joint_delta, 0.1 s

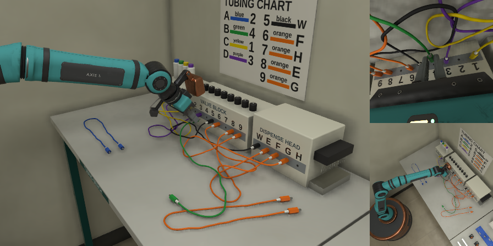R joints 19 18 86 10 38 -15, 928 -279 917, 61 -11 -79, 17 99 0, 13. Camera 196 -1045 1384, 61 68 -42, 73 -68 -3

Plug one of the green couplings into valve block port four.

R500500500500500500487
